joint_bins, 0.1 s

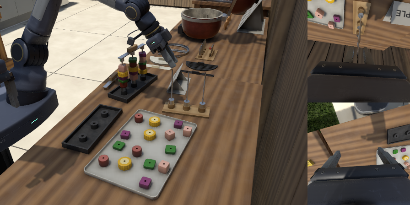R joints -10 12 7 90 -21 85 19, 422 -201 252, 0 0 -100, 0 100 0, 110. L joints -1 24 -10 82 -28 39 19, 617 362 202, 55 16 -82, -27 96 0, 26. Torso joints 458. Base. Camera 1011 -494 627, -41 74 -54, 88 48 0

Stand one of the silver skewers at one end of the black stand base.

128 128 128 128 128 128 128 255 129 129 128 130 128 125 129 61 128 128 128 128
